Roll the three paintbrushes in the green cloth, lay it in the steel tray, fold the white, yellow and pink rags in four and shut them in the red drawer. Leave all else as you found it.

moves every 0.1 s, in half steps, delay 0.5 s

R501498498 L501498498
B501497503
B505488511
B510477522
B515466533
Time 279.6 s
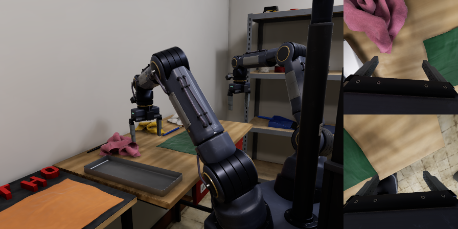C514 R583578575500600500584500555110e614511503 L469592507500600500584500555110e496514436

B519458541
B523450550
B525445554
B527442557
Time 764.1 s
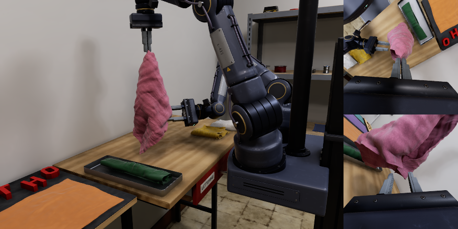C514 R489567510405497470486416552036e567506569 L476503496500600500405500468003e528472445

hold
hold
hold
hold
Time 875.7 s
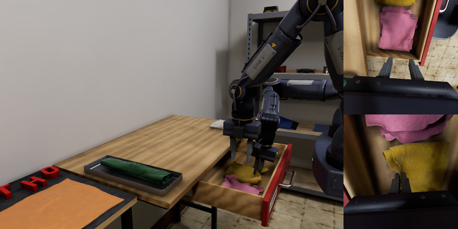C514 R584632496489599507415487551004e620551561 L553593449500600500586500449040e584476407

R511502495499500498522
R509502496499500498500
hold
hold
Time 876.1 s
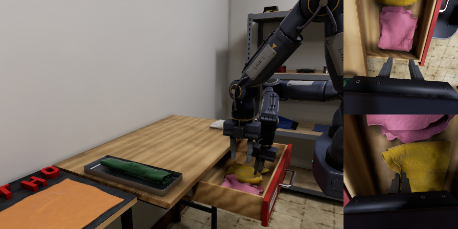C514 R584632496490599506415488551004e621552561 L552593448500600500586500449040e585476406

hold
R502498499
hold
hold
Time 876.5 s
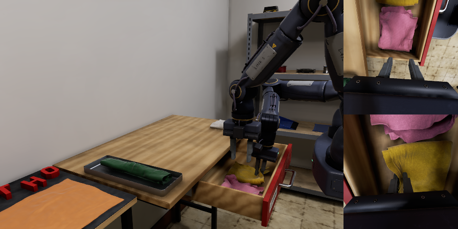C514 R585633495491599505415489551024e621553561 L552593448500600500586500449040e584476407

R512498493499500498500
R523498488498500497500
R525498487499500496500
R521496487499500496500
R514496492498500497500
R508492497498500497500
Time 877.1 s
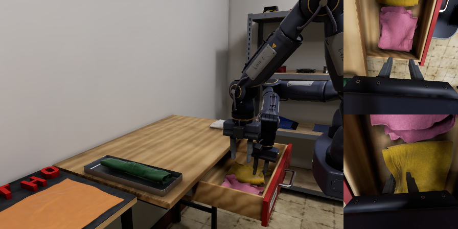C514 R586632495491599505415490551026e621552561 L552593448500600500586500449040e585476407

R504476499498500497500
R501456502498500497503
R499430506e511460512
R496418508499500498500e513458511 Le498500501
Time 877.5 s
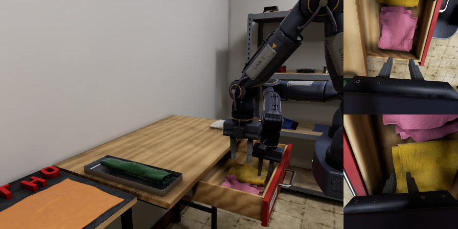C514 R590632492494600504414493551026e620552560 L552593448500600500586500449040e585476407

R499446506
R501480502
hold
hold
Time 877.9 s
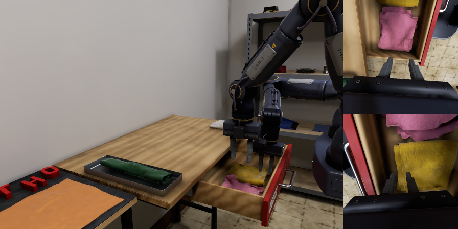C514 R590625492496600502414496551027e621549561 L552593449500600500586500449040e584476407

R502500499
hold
hold
hold
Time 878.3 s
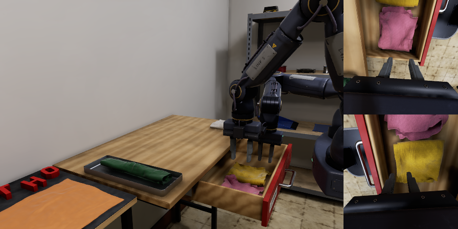C514 R590616493497600502414496551029e623543563 L553593448500600500586500449040e585476407

R504478526500500500503
R506458552500500500506
R507450564e557468540
R506452562499500498508e557474538
R506456562e556476533
R504458564500500500504e557478530
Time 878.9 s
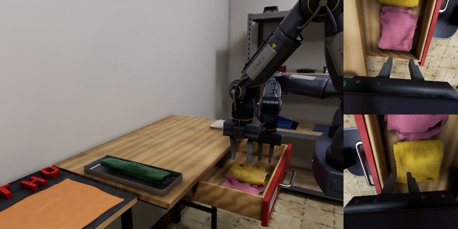C514 R590615494497600502414497551029e622543562 L552593448500600500586500449040e584476407

R504466564e553484525
R504470566499500498503e555486524
R504478566e549490519
R504484566e547492517
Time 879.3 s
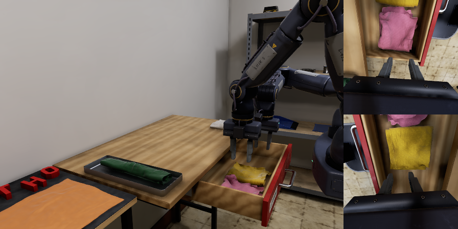C514 R591605508498600501414497551038e634536570 L553593449500600500586500449040e585476406

R504490569e542498514
R501492576502502499505e543502515
R499496577e539506513
R499496583
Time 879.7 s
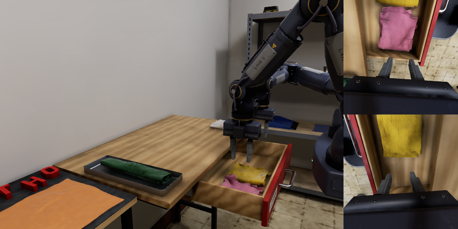C514 R592598522498600500414498551045e646532576 L553593449500600500586500449040e585476406

R498496588
R498496588500500500505
R498498586e525510507
R497498587500502500500e519512506
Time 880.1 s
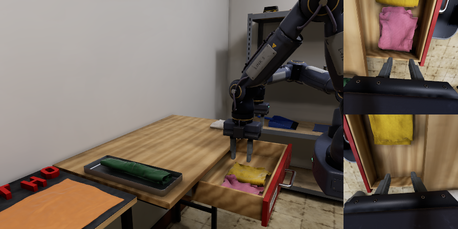C514 R592596538499600501414499552050e656531580 L553593449500600500586500449040e584476407

R497498581e512508503
R498496576502500499505e507508502
R499496570502500499500
R499496560
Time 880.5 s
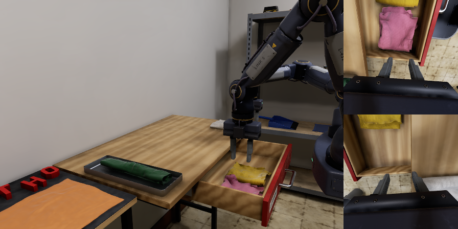C514 R591595557499600500414499552055e664532582 L553593449500600500586500449040e584476407

R501498549
R502500540500502500500
R502510530
R502524523500500500503
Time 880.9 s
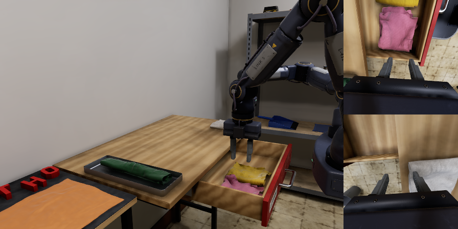C514 R590595577500600500415500552060e668534583 L553593449500600500586500449040e585476407

R503534518499500498500e495526504
R503536510e492528503
R502532503e497522502
R503526500
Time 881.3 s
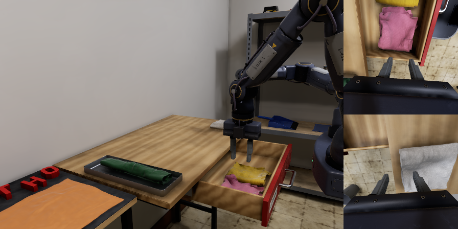C514 R590596586500600500415500553060e668535583 L553593449500600500586500449040e584476407

R502520499
R502518499
R502514499
R502512499
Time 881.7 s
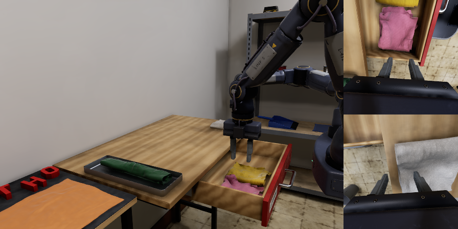C514 R590603589501600499415502553063e668539584 L553593449500600500586500449040e584476407

hold
hold
hold
Re496488498
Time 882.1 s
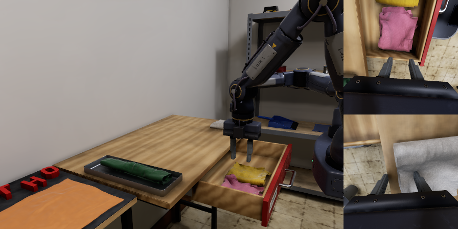C514 R591607589501600499415502553063e668541584 L553593449500600500586500449040e585476407

R500502497e488460494
Re482440489
Re478434484
Re476436480
Re473440477
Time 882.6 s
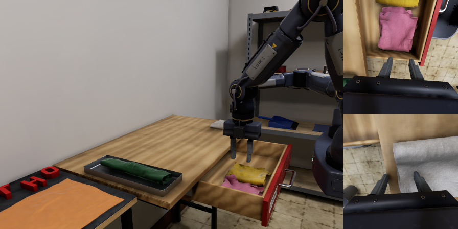C514 R591608589501600499415501553063e668542584 L553593449500600500586500449040e584476407

Re470444475
Re467446472
Re466452470
Re466460470
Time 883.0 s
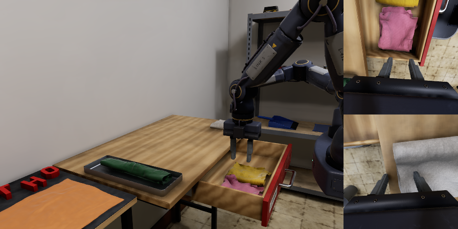C514 R591608589501600500415501553063e666530582 L553593449500600500586500449040e584476407

Re465462469
Re462466468
Re462470468
Re462474468
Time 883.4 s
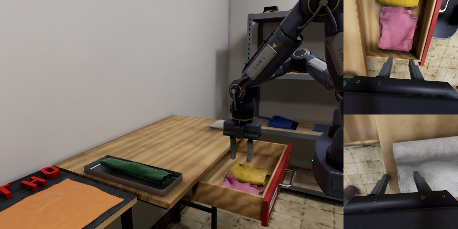C514 R591608589501600500415501553063e660517577 L553593449500600500586500449040e584476407

Re462478468
R499500496e465482469
R496500488e475490479
R491500477e485496489
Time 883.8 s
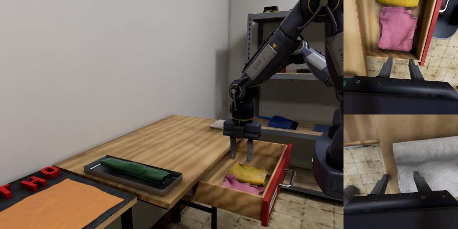C514 R591608589501600499415501553063e654508570 L553593449500600500586500449040e585476406

R488502464
R486502453
R485500449
R483502450499498498500
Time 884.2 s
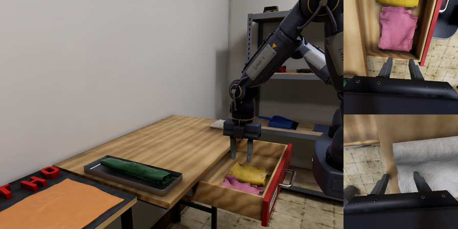C514 R590608589501600499415501553063e647502563 L553593449500600500586500449040e584476407

R485502452
R485502449
R485502452
R485502452
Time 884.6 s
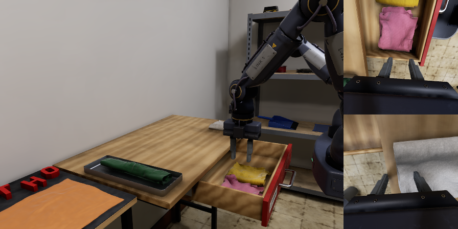C514 R588608583501600500415501553063e644500560 L553593449500600500586500449040e584476407

R485502452
R486502451
R485502449
R487502452
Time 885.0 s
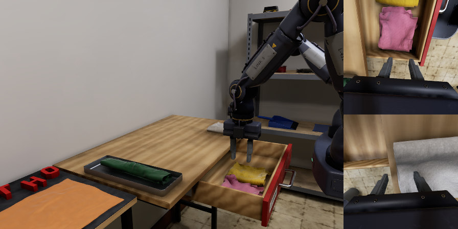C514 R584608571501600500415501553063e640498555 L553593449500600500586500449040e584476407

R495502456499498498500
R502502459
R505502459
R506502461
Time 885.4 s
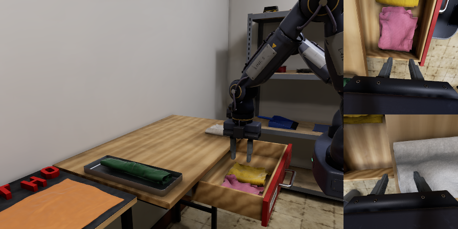C514 R580608563501600500415501553063e637497552 L553593449500600500586500449040e584476407

R506502461
R507502462
R506502464
R505504466501498502500
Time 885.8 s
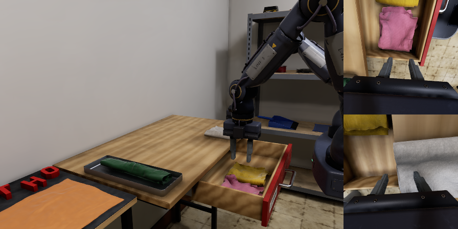C514 R579608553501600500415501552063e635496548 L553593449500600500586500449040e584476407

R503506480507498512500
R501508492514498522500
R503510498516500525500
R503510498516500528500
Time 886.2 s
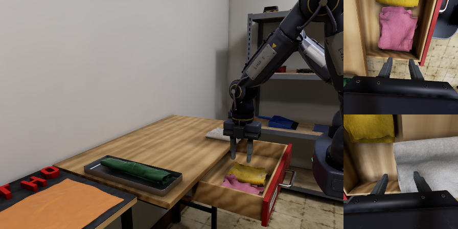C514 R579608546501600500415501552063e634494546 L553593449500600500586500449040e584476407

R502510499516500528500
R502510496514500527500
R502512496515500524500
R502510496516498525500
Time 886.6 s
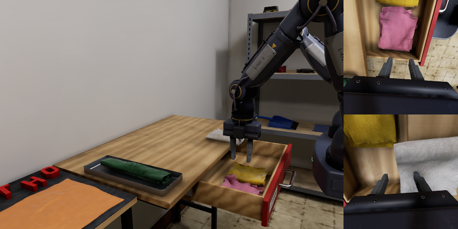C514 R579609543492600506415490551063e634490541 L553593449500600500586500449040e584476407

R500510497516498525500
R498508501517500527500
R496506505516500528500
R495506504516500528500
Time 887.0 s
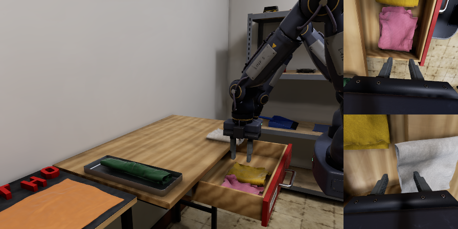C514 R579611543472594517419467549064e630486525 L553593449500600500586500449040e584476407

R496506505518500529500
R498506504518500529500
R498506504517500527500
R498504504516500525500
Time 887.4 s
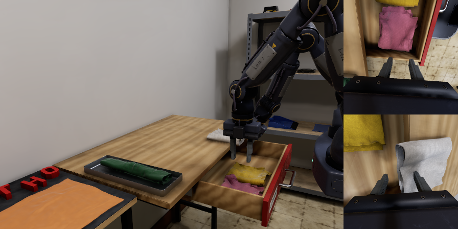C514 R579613542454584528428446544063e616496487 L552593448500600500586500449040e584476407

R500502503509498516500
R503500500504498505500
hold
hold
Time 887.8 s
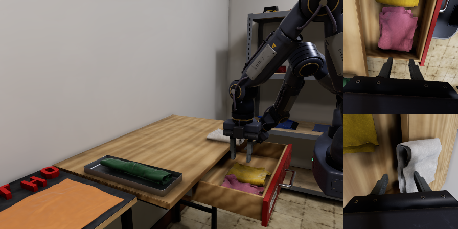C514 R578614543437568538442427536063e609517468 L552593448500600500586500449040e584476407

R500498500500500500496
R500494500
R500490503
R498488504500500500496
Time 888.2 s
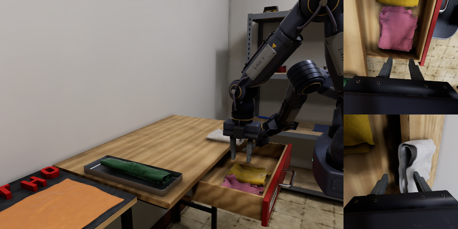C514 R577615544430557542451418529063e608528462 L552593448500600500586500449040e584476407

R498488504
R498486501500500500496
R500486503
R500486503500502500496
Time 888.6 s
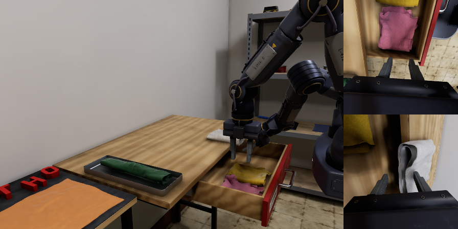C514 R577614543430557542451418529060e608528462 L552593448500600500586500449040e584476407

R500486503
R501486502498500501496
R501490502
R501496502500500500496
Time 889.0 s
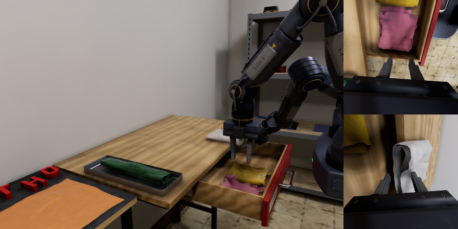C514 R576612544430557542450418529052e609525463 L552593448500600500586500449040e584476407

hold
R502498499500500500496
hold
R503500500501500502496
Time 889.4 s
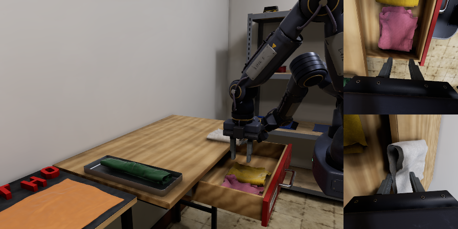C514 R575609544430558542451418530044e610521463 L552593448500600500586500449040e584476407

R503500500
R503498500500500500496
hold
R501500502500500500496
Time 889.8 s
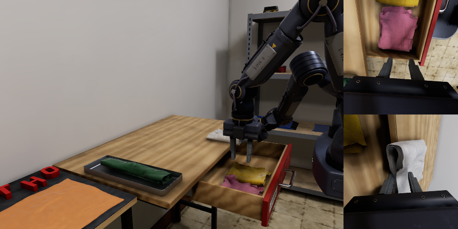C514 R575608545430558542451418530036e610521463 L552593448500600500586500449040e584476407

hold
R503498500500500500496
R503498500
R503498500498500501496
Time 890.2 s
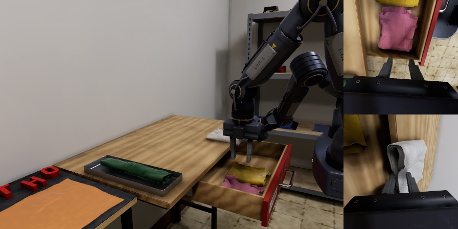C514 R575608544430557543451418529028e610521463 L552593448500600500586500449040e584476407

hold
R503500500500500500496
hold
R502500499500500500496
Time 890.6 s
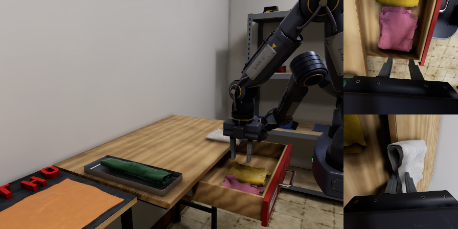C514 R575609545430557543451418529020e610521463 L552593448500600500586500449040e584476407

hold
hold
hold
R504496499500500500496
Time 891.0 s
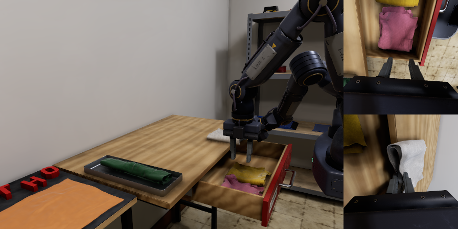C514 R575608545430557542451418530014e610521464 L552593448500600500586500449040e584476407

R506494498
hold
hold
R503500500500500500497
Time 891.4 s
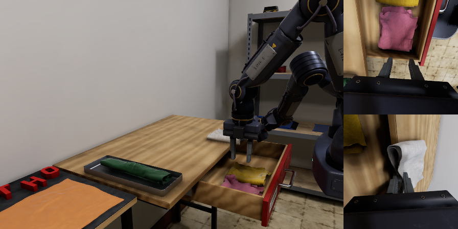C514 R575609544430557542451418530012e610521463 L552593448500600500586500449040e584476407

R503500500500500500504
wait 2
R511502495499500498500e502506493
R522506489498500497500
R527508486498500497500
R524512485498500497500
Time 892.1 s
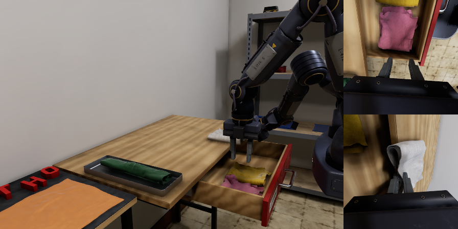C514 R576608544430557542451418529011e610520463 L552593448500600500586500449040e584476407

R522516486495500494500
R522518489493500490500
R520524490493500490500
R519528489495500489500
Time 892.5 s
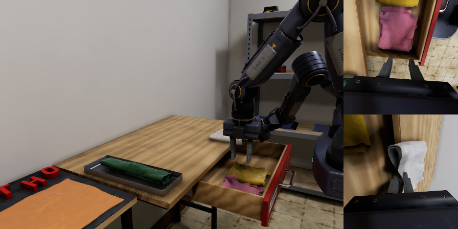C514 R579609542431559542449419530011e611521461 L552593448500600500586500449040e584476407

R519530489493500488500
R519530489492500489500
R519528491493500490500
R519524491495500489500
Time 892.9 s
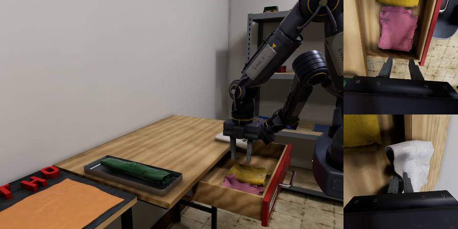C514 R583613540434564540445423533011e611521461 L552593448500600500586500449040e584476407

R520520490492500486500
R519518489489500485500
R517516490488500484500
R519514491490500483500
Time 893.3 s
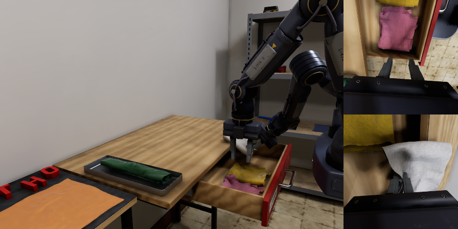C514 R587620537441572536438431537011e609521464 L552593448500600500586500449040e584476407

R519514491490500483500
R519514491491500484500
R517512490490500483500
R519510489490500483500
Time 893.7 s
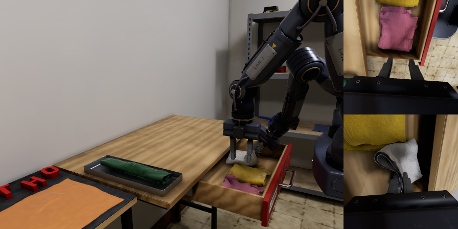C514 R590624535448579532432439541011e609518468 L552593448500600500586500449040e584476407

R522510489490500483500e505468548
R522510489487500482500e506468555
R522508489487500482500e508466566
R525506490489500481500e511464576
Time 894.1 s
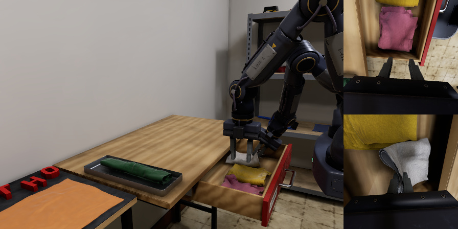C514 R594627533458587525425451545011e609512475 L552593448500600500586500449040e584476407

R525506490489500481500e515466585
R523506488489500481500e519470597
R523506488489500481500e524476611
R522504489490500483500
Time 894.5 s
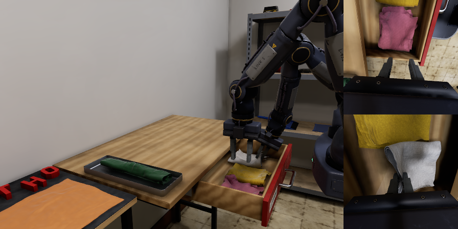C514 R598630530471594518420466548011e610505485 L552593448500600500586500449040e585476407

R514502495493500490500
hold
hold
hold
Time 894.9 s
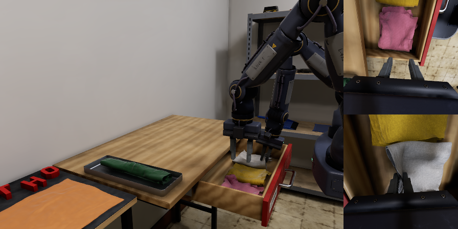C514 R603631528485598510416482551010e613498503 L552593448500600500586500449040e584476407

R506500498499500498514
R509500496498500497517
hold
hold
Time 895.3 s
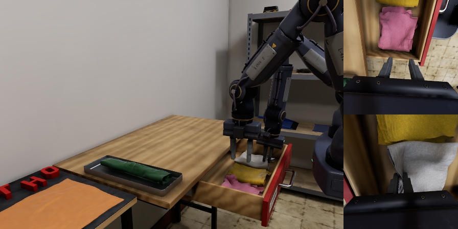C514 R605632527491599506415489551010e617496518 L553593448500600500586500449040e584476407

hold
hold
hold
R511500495499500498500
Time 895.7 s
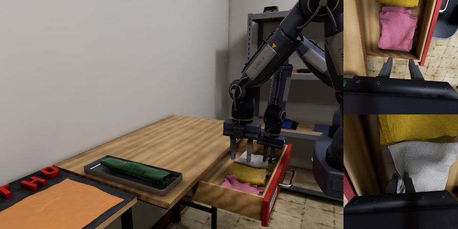C514 R606632526492600505415491551023e618495520 L552593448500600500586500449040e584476407

R519500489498500497500
R521498487498500497500
R517496490498500497500
R512496493498500497500
